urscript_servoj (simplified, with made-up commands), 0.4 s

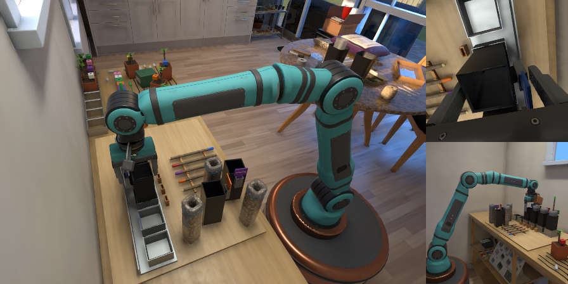R joints -11 20 78 0 82 82, 848 151 921, -1 0 -100, 94 33 0, 88. Camera 696 626 1490, -9 -74 -67, -100 5 8
servoj([-0.1889, 0.3555, 1.3559, 0.0023, 1.4299, 1.4237])
rq_move(52)

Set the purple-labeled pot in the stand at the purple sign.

servoj([-0.1885, 0.3492, 1.2204, 0.0043, 1.5679, 1.4064])
